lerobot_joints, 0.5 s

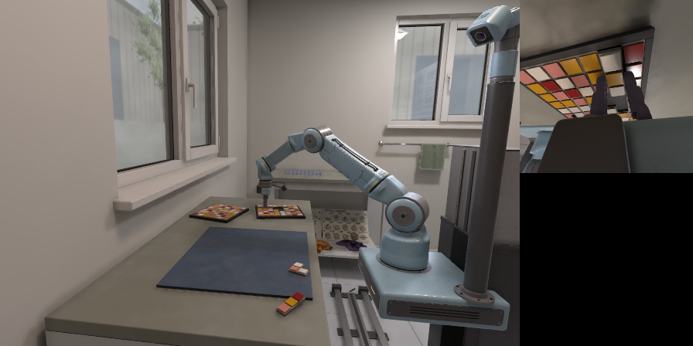R joints 29 51 -12 71 -9 70 -72, 575 -366 31, -1 0 -100, 18 -98 0, 23. Torso joints 465. Base. Camera 413 978 386, 14 -98 -15, -99 -14 1
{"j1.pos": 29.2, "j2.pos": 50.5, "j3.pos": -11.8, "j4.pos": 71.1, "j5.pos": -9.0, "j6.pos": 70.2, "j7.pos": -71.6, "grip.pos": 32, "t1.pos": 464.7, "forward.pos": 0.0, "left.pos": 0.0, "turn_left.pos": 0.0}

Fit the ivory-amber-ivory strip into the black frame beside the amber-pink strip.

{"j1.pos": 29.1, "j2.pos": 50.8, "j3.pos": -11.7, "j4.pos": 71.0, "j5.pos": -8.9, "j6.pos": 70.0, "j7.pos": -71.4, "grip.pos": 24, "t1.pos": 464.7, "forward.pos": 0.0, "left.pos": -0.1, "turn_left.pos": 0.0}
